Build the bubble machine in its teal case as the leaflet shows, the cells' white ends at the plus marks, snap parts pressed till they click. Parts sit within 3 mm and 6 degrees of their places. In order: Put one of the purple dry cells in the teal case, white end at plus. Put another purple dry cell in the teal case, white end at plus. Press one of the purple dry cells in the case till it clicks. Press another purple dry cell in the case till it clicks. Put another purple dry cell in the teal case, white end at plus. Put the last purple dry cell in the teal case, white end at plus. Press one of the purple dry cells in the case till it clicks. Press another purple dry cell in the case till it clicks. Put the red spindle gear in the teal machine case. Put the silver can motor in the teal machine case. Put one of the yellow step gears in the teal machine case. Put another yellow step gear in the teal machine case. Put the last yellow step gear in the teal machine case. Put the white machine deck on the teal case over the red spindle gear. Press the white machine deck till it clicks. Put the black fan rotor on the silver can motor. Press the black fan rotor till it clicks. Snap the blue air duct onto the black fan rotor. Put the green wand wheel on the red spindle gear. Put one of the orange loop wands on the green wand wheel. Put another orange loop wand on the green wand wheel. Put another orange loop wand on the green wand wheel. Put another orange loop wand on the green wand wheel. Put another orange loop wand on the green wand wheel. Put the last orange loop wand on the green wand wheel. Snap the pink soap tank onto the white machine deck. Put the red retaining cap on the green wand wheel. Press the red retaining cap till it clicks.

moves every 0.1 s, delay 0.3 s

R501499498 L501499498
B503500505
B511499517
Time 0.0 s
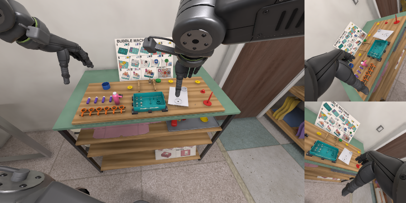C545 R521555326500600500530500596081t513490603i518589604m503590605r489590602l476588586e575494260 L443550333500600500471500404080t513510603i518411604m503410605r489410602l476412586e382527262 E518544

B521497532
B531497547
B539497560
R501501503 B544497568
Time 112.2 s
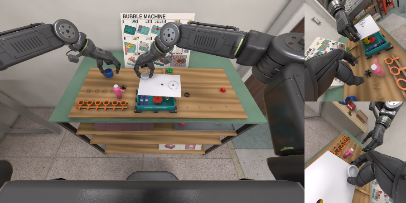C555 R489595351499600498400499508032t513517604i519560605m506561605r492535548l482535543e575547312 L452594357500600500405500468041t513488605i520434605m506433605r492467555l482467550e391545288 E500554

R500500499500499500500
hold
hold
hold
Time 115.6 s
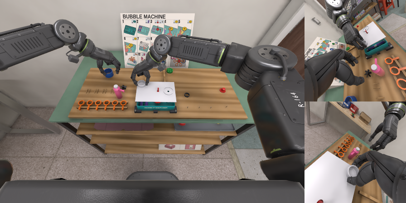C555 R486606350499599489400500508032t513517605i520560605m506561605r492536547l482535543e570554313 L452594357500600500405500468041t513488605i520434605m506433605r492467555l482467550e391546288 E500554

hold
hold
R501500498500500500500
hold
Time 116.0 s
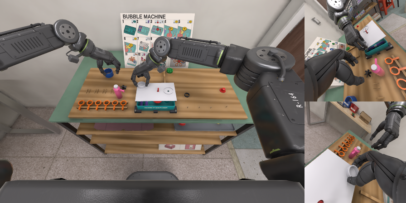C555 R486607351499599489400500508032t512517605i520560605m506561605r492536547l482535543e570554313 L452594357500600500405500468041t513488605i520434605m506433605r492467555l482467550e391546288 E500554

hold
R501493499
R502489499
R502489499501499501500
hold
R501496499
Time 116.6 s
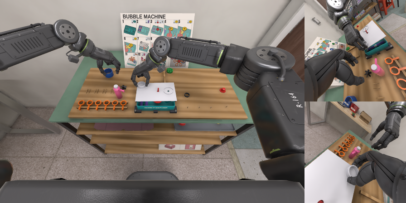C555 R487605350500599488400500508032t512517605i520560605m506561605r492536547l482535543e570554313 L452594357500600500405500468041t513488605i520434605m506433605r492467555l482467550e391546288 E500554

R501498499500500500500
hold
hold
hold
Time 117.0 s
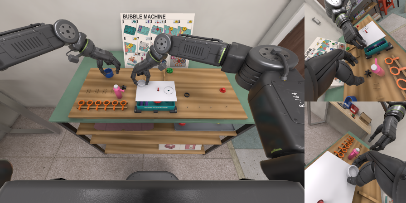C555 R487604350499599489400500507032t512517605i520560605m506561605r492536547l482535543e571553313 L452594357500600500405500468041t513488605i520434605m506433605r492467555l482467550e391546288 E500554

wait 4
R500502499
R500505500
R500508500
R501508499
hold
hold
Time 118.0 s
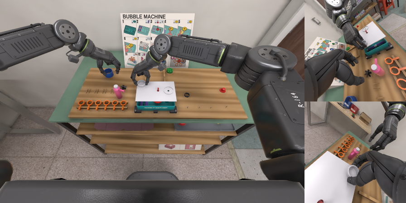C555 R486605351499599489400500507032t512517605i520560605m506561605r492536547l482535543e570554313 L452594357500600500405500468041t513488605i520434605m506433605r492467555l482467550e391546288 E500554

hold
hold
hold
hold
hold
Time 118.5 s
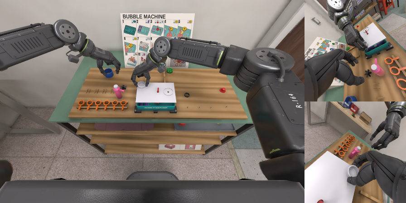C555 R487607351499599489400500507032t512517605i520560605m506561605r492536547l482535543e570555313 L452594357500600500405500468041t513488605i520434605m506433605r492467555l482467550e391546288 E500554

R501507499502500502500
R500514499504499503500
R501516499
R501513499e502506498
R502508498
R502504497
R502503497499500499500
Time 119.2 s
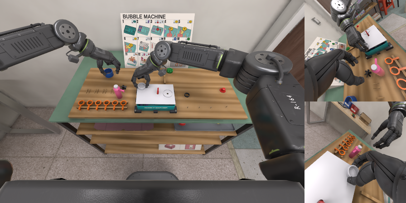C555 R486611351496600492400497506032t513517605i520560605m506561605r492536547l482535543e571558313 L452594357500600500405500468041t513488605i520434605m506433605r492467555l482467550e391545288 E500554

R501503498498500498500
R500503500497500498500
R500502500
R500501500t504527491i498486496
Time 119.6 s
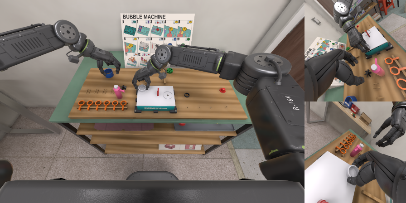C555 R487613350497600492400497506032t513517605i520560605m506561605r492536547l482535543e571558313 L452594357500600500405500468041t513488605i520434605m506433605r492467555l482467550e391546288 E500554

hold
hold
hold
hold
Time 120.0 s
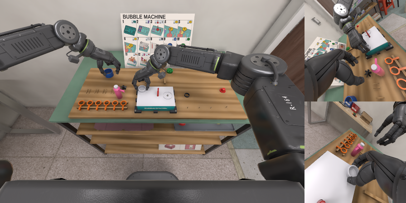C555 R487614351498599490400499506032t513517605i520560605m506561605r492536547l482535543e570559313 L452594357500600500405500468041t513488605i520434605m506433605r492467555l482467550e391546288 E500554

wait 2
R501500499t501514497i499493499m500493498
Rt500501500i500500501m500499500
Rt500499500i500501500m500501500
Rt500499500i500501500m500502500
Rt500499500i500502499m500502500
R501498498t500498500i500503500m500503500
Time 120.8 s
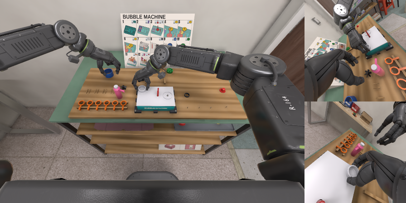C555 R487614351498599490400499506035t513515605i520562606m506562605r492536547l482535543e570559313 L452594357500600500405500468041t513488605i520434605m506433605r492467555l482467550e391546288 E500554

R502489498t500495500i500506500m500505500r500498502l500500502
R506477496t500496500i500504500m500503500r500498503l500499502
R517466491502500499500t500498500r500498506l500498505
R529461485503500499500l500499503e533474490 Le502500502
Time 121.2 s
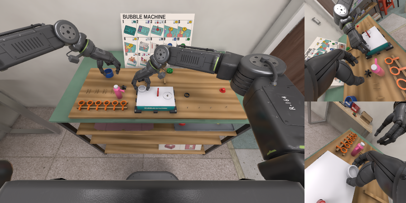C555 R487614351498599490400499506041t513512605i520565606m506566605r492536547l482535543e570559313 L452594357500600500405500468041t513488605i520434605m506433605r492467555l482467550e391546288 E500554

R540464479504500499500t500501500r500499503
R546473476505500500500r500500502l501500501
R542494478504500500500r500500502l501500501
R532515483504500500500l500500501
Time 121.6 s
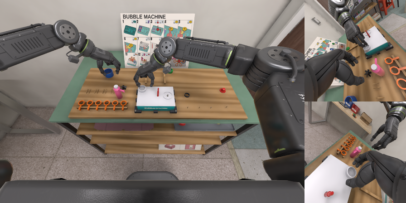C555 R494602347499600493400500507045t513510605i520567606m506568605r492534553l482533547e580551310 L452594357500600500405500468041t513488605i520434605m506433605r492467555l482467550e391545288 E500554

R519533490503500499500l500500501
R509541495503500499500l500500501e506515497
R503537497l500500501
R501529498l500500501
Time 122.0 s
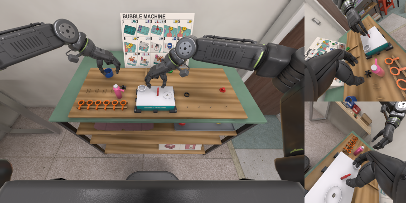C555 R505604342499600498400499507044t513511605i520567606m506568605r492534555l482533548e592551305 L452594357500600500405500468041t513488605i520434605m506433605r492467555l482467550e391545288 E500554

R500521498
R500516498501500500500
R501513498
R501512499t500502500m499501500
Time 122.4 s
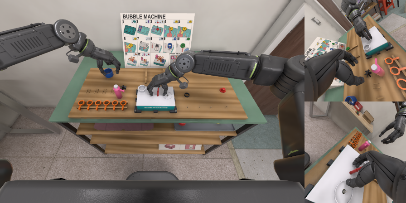C555 R506614342500600500400500507045t513510605i520567605m506567605r492534555l482533549e592555305 L452594357500600500405500468041t513488605i520434605m506433605r492467555l482467550e391545288 E500554

R501507499t501503500
R501502499i501501500
R501501499t501504500
hold
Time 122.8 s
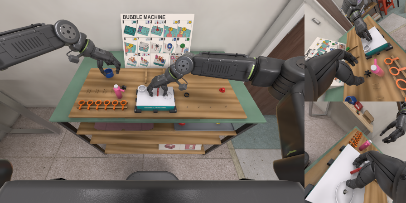C555 R506615342500600501400500507046t512509604i519567605m505567605r492534555l482533550e591556306 L452594357500600500405500468041t513488605i520434605m506433605r492467555l482467550e391545289 E500554

Rt501504500
Rm500500501
hold
Rt501505501
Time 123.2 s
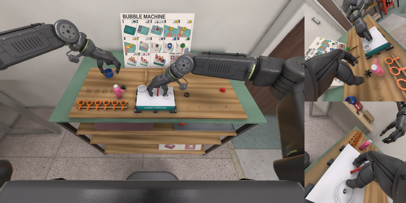C555 R506615342500600500400500507046t512510604i520568605m505568605r492534555l482533550e592555305 L452594357500600500405500468041t513488605i520434605m506433605r492467555l482467550e391545288 E500554

R500495499 L502504500500499500500t500506500i500494500m500494501
R500483499 L504513503500497500500t500508500i500492500m500492501
R501468499500502500500m501500500 L507526506500493500500m500493500
R503453499500504500500t500501499e504475497 L510538509500490500500
R513449501500506500500t500498499e512473491 L512546511500488500500
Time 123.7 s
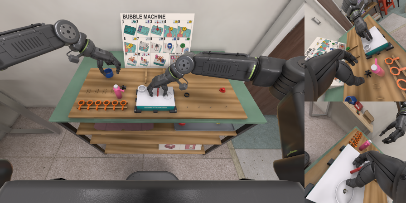C555 R506613342500600500400500507043t513513605i520568605m505568606r492534555l482533550e592555305 L452595357500600500406500467051t513492605i520429606m506429606r492467555l482467550e391546288 E500554

R528453504500506500500t499497499e520478485 L513549512501488500500
R544465507500507500500e526487480 L512544511501489500500
R555477510500507500500e530494476 L510534508501491500500
R561487511500507500500 L506522504
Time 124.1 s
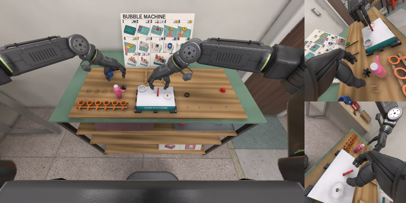C555 R510598342500600501401500512043t513513604i520568605m506568606r492534555l482533550e596547302 L456609361500600499410500456057t513496605i520426605m506425605r492467555l482468550e395550292 E500554

R564492511499506500500 L503511502
R565495511499507500500
R565497511500507500500
R565499512500507499500e520504477
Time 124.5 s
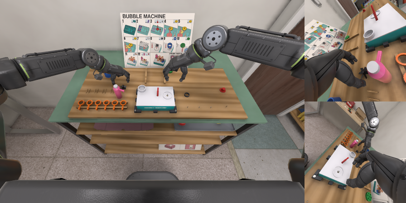C555 R525592346500600501402499519044t512511604i520568605m506568606r492534555l482533550e604545296 L458618363500600500414500449057t513496605i520426605m506425605r492467555l482468550e397553294 E500554

R565501512500507499500e517503479
R564503511500507499500e514504482
R562505511500506500500e512505483
R554505509500505499500
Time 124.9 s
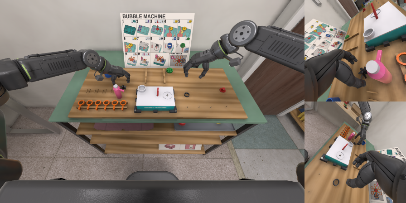C555 R550591351499600500404499528044t512511604i520568605m506568606r492534555l482533550e614548285 L458618363500600500414500449057t513496605i520426605m506425605r492467555l482468550e397553294 E500554

R541505507500504499500
R526503504500503499500
R513502502
R505500500
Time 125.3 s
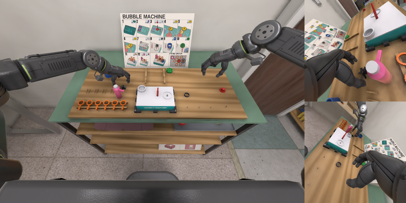C555 R568593355499600500406499534044t512511604i520568605m506568606r492534555l482533550e618549280 L458619363500600500414500449057t513496605i520426605m506425605r492467555l482468550e397553294 E500554

hold
hold
hold
hold
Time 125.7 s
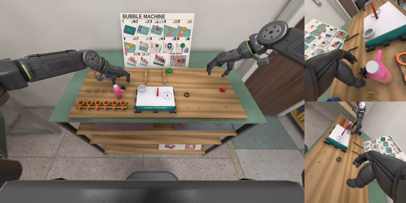C555 R571594355500600500406500535044t512511604i520568605m506568606r492534555l482533550e618550279 L458619363500600500414500449057t513496605i520426605m506425605r492467555l482468550e397553294 E500554

hold
R498499499
hold
R498499499
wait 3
L500509498t500497500i500505500m500505500
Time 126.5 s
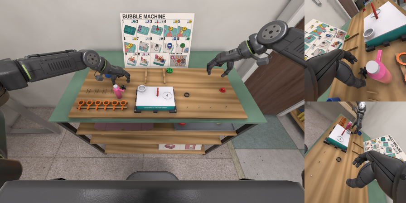C555 R571594355500600500406500535044t512511604i520568605m506568606r492534555l482533550e618550279 L458619363500600500414500449057t513496605i520426605m506425605r492467555l482468550e397553294 E500554

L500517498500499500500
L500522498i500505500m500505500
L499519499t500497500i500505500m500505500
L499513499i500505500m500505500
Lt500497500i500505500m500505500
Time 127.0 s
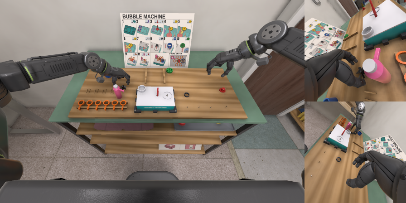C555 R571594355500600500406500535044t512511604i520568605m506568606r492534555l482533550e618550279 L458623363500600500414500449050t513493605i520431605m506430605r492467555l482468550e397555295 E500554

Lt500497500i500505500m500505500
Lt500496500i500506500m500505500
Lt500496500i500506500m500505500
Lt500496500i499506500m500505500
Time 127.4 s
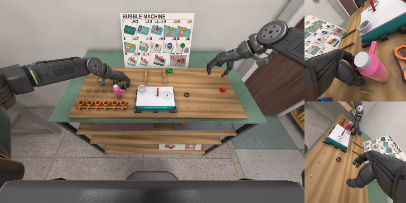C555 R571594355500600500406500535044t512511604i520568605m506568606r492534555l482533550e618549279 L458626363500600500414500448041t513490605i520437606m506436605r492467555l482468550e398557295 E500554

Lt500500499i499506500m500505500
Lt500499500i499502500m500501500
Lt500493499i500504499m500502499
L500498499t500487498i499505498m499503498r500500498l500500498
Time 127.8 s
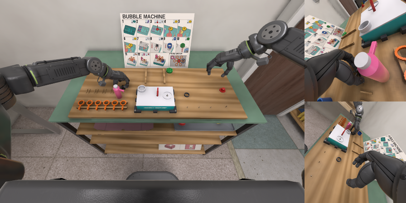C555 R571594355500600500406500535044t512511604i520568605m506568606r492534555l482533550e618549279 L458626363500600500414500448035t513488605i520440606m506440606r492467555l482468550e398557295 E500554

L502490498t500485498i499507498m499505498
L505478497500501500500t501487498r500500497l501500498e500486501
L513463493500502500500t501492499i500504499m500504499l501499498
L522452490500503500500r500500498
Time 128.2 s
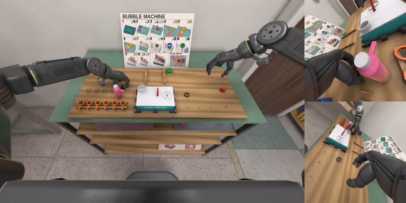C555 R571594355500600500406500535044t512511604i520568605m506568606r492534555l482533550e618550279 L458625363500600500414500448033t512487604i520442605m505441605r492467554l482467548e398557295 E500554

L532446487500504500500r500500498l500500498
L538445485500504500500t501490499i499505499r500500498l500500498
L545451482500504500500t501489499i499506499m500505499r500500498e516471509
L551458480500504500500t501488498m500506498r500500498l500500498e521473512
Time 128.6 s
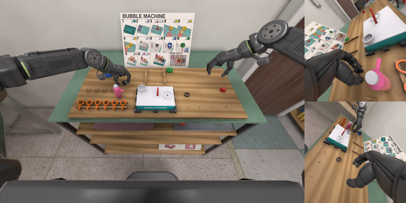C555 R571593355500600500406500535044t512511604i520568605m506568606r492534555l482533550e618549279 L464611361500600500413500451033t513487604i520442605m505441605r492467552l483467546e398549295 E500554

L557470477499504499500r500499498l500499498e527476515
L561479475499504499500e532480517
L564486475500504499500e537482518
L565491474500505500500t501492499i499504499m500504499r499499499l500499500
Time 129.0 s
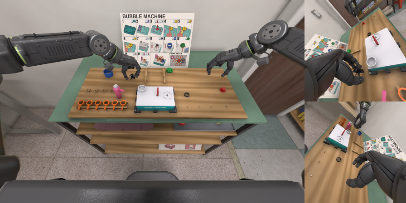C555 R571593355500600500406500535044t512511604i520568605m506568606r492534555l482533550e618549280 L480597355500600500411500455032t513486604i520442606m505441605r492466549l482467544e404540299 E500554

L564499474500505500500
L562508475500505500500t501490499i499505499
L552524479500504499500t500491499r500499499e541504516
L539538484500504499500t500490499
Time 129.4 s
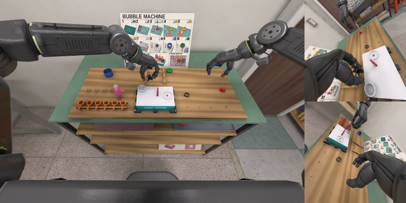C555 R571594355500600500406500535044t512511604i520568605m506568606r492534555l482533550e618549279 L502594348499600500409499459033t513487604i520442605m505441605r491465548l482465543e416534305 E500554

L523541489t500488498i499506498m500505498r500499499
L510535494501502499500
L502521497
Lt501490499i500505499
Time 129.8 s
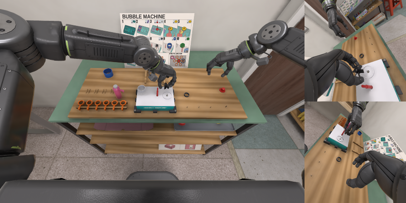C555 R571594355500600500406500535044t512511604i520568605m506568606r492534555l482533550e617549279 L517604342499600499407499464032t512487604i520442605m505441605r491464547l482465543e428537310 E500554

L499503499t501492499i500504499m500504499
hold
L499500499
hold
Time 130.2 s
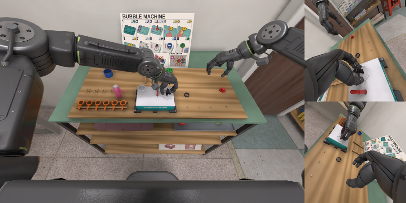C555 R571594355500600500406500535044t512511604i520568605m506568606r492534555l482533550e618549279 L518609342500600500407500464032t512487604i520442605m505441605r491464547l482465543e430540311 E500554

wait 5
L500501499
L501503498
L501504498
L500505498
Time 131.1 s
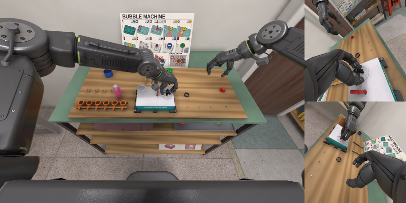C555 R571594355500600500406500535044t512511604i520568605m506568606r492534555l482533550e618549279 L518610342500600500407500464033t512487604i520442605m505441605r491464547l482465543e430540311 E500554

L499506499
L499508499500499500500
L499506499500493500500e504495500
L499503499500487500500e508490500
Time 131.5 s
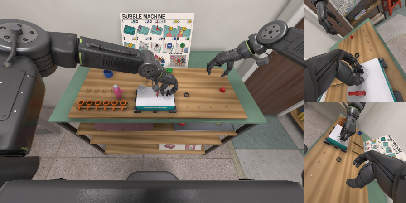C555 R571594355500600500406500535044t512511604i520568605m506568606r492534555l482533550e618549279 L518611342500600500407500464033t512487604i520442605m505441605r491464547l482465543e430541311 E500554

L499501499500482500500
L499500499500479500500
L499500499500478500500
L499499500500478500500t502490499e506499501
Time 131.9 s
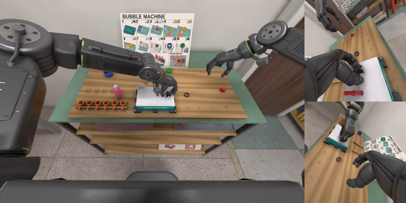C555 R571594355500600500406500535044t512511604i520568605m506568606r492534555l482533550e618550279 L518613342500600500410500456033t512487604i520442605m505441605r491464547l482465543e432539311 E500554

L499499499500478500500t502489499i499505500m500505499
L499498500501478499500t502488498i499506499
L499499499501478499500t501492499i499505499m500504499
L499499499501478500500t501491499
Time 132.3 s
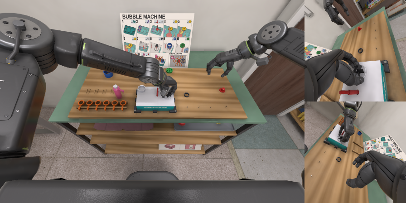C555 R571594355500600500406500535044t512511604i520568605m506568606r492534555l482533550e618550279 L518614342500600499423499436033t513487604i520442605m505441605r491464547l482465543e433538311 E500554

L499500499500478500500t501489498i499506498m500505498e512502502
L499499499500480500500t500492499i499504499m500504499
L499499499500486500500
Lt500491499
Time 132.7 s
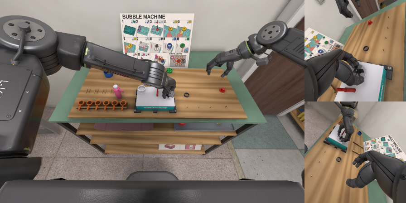C555 R571594355500600500406500535044t512511604i520568605m506568606r492534555l482533550e618550279 L518613342500600500439500420033t513487604i520442605m505441605r491464547l482465543e435539312 E500554

L499500499500497500500
hold
hold
L499499499
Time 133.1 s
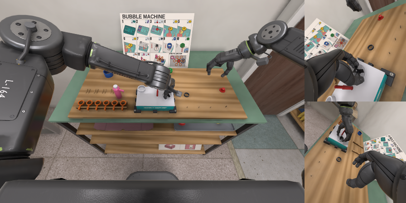C555 R571594355500600500406500535044t512511604i520568605m506568606r492534555l482533550e618550280 L518613342500600500455500411033t513487604i520442605m505441605r491464547l482465543e437539312 E500554

Lt500496500i500502500m500502500
L499500499t501500500i500501500m500501500
Lt500501500i500499500m500499500
Lt500501500i500498500m500498500
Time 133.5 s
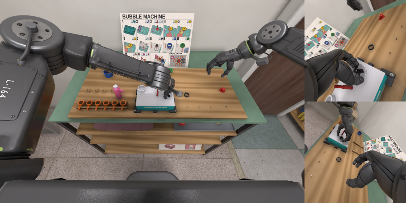C555 R571594355500600500406500535044t512511604i520568605m506568606r492534555l482533550e618550279 L518613342500600500456500410033t513487604i520441605m505441605r491464547l482465543e438539312 E500554

Lt500502500i500497500m500497500
Lt500503500i500497500m500497500
L499496499t500503500i500493500m500492500r500500502l500500501
L499489499t499500500m500492500r500501503l501502503
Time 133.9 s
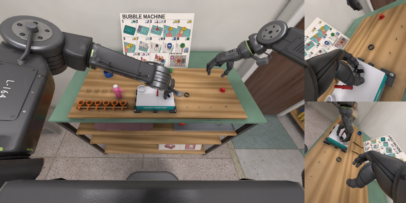C555 R571594355500600500406500535044t512511604i520568605m506568606r492534555l482533550e618550280 L518613342500600500456500410037t513489605i520439605m505439605r491464547l482465543e438539312 E500554

L498484498t500498500m500496500r500502506l500502504
L498483497l500501502
L498486498m500501500r500500503l500500501
Lr500500502l500500501
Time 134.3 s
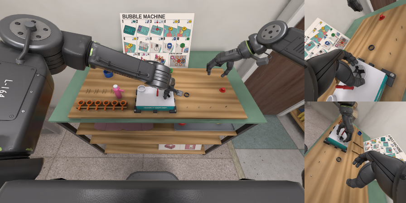C555 R571594355500600500406500535044t512511604i520568605m506568606r492534555l482533550e618549279 L518612342500600500456500410046t513491605i520433606m505432605r492465549l482466545e437539312 E500554

Lr500500502
Ll500500501
Ll500500501
Lr500500501l501500501
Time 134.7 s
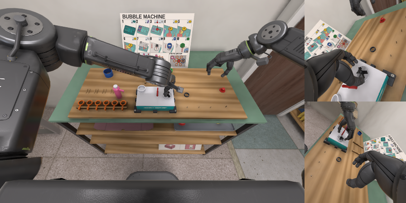C555 R571594355500600500406500535044t512511604i520568605m506568606r492534555l482533550e618550280 L518608342500600500456500410044t513489605i520433605m505432605r492466554l482467547e436536311 E500554

Lt500497500i500503500m500503500l501500502
Lt500495500i500505500m500505500
Lt500495500i500505500m500505500
Lt500496500i500506500m500505500
Lt500496500i500506500m500505500
Lt500496500i500506500m500505500
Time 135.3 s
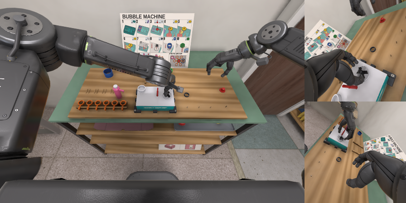C555 R571594355500600500406500535044t512511604i520568605m506568606r492534555l482533550e618550279 L518608342500600500456500410036t513485605i520437606m505437605r492466556l482467550e436536311 E500554

Lt500496500i500506500m500505500
Lt500496500i500506500m500505500
Lt500495500i500506500m500505500
Lt500495500i500506500m500506500
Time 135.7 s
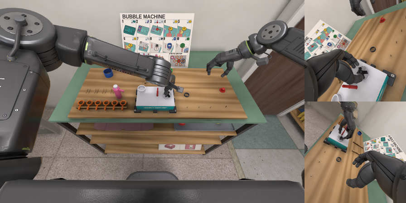C555 R571594355500600500406500535044t512511604i520568605m506568606r492534555l482533550e618550279 L518608342500600500456500410026t513481605i520443606m505442605r492466556l482467550e436536311 E500554

Lt500495500i500506500m500506500
Lt499495500i500506500m500506500
Lt499495500i500507500m500506500
Lt500495500m500506500
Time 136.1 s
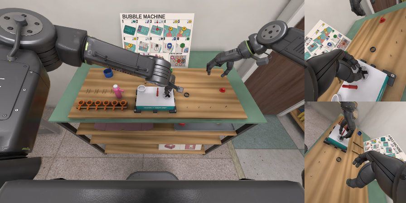C555 R571594355500600500406500535044t512511604i520568605m506568606r492534555l482533550e618550279 L518608342500600500456500410012t513475605i520451606m505450606r492466556l482467550e436536311 E500554

Lt500495500m500505500
Lt500494500
L499500499t500494500
L499504499t500496498i499502499m500502498
